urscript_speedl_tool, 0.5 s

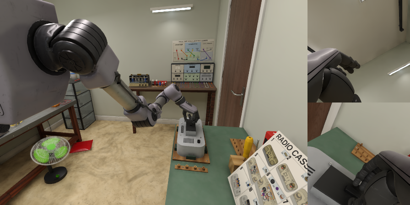R 206 447 843, 2 100 1, 98 -1 -19, 22, tips 15 28 124, 22 65 125, 5 65 125, -11 40 66, -27 38 59. L -608 209 745, 31 16 94, 1 98 -18, 96, tips 15 12 123, 26 -105 124, 5 -106 125, -16 -106 122, -40 -102 103. Base. Camera 590, -1 35 94, 100 4 0

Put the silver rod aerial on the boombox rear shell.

speedl(in_tool([0.000, 0.000, -0.017, 0.00, 0.00, 0.00]), a=5) # right
rq_move(184) # right
set_thumb([-0.001, -0.010, 0.003]) # right
set_index([0.000, 0.013, 0.004]) # right
set_middle([0.000, -0.007, -0.004]) # right
set_ring([0.000, 0.000, 0.000]) # right
set_little([0.000, 0.000, 0.000]) # right
speedl(in_tool([0.000, 0.000, 0.000, 0.00, 0.00, 0.00]), a=5) # left
rq_move(0) # left
set_thumb([0.000, 0.000, 0.000]) # left
set_index([0.000, 0.000, 0.000]) # left
set_middle([0.000, 0.000, 0.000]) # left
set_ring([0.000, 0.000, 0.000]) # left
set_little([0.000, 0.000, 0.000]) # left
set_base([0.000, 0.000, 0.000])
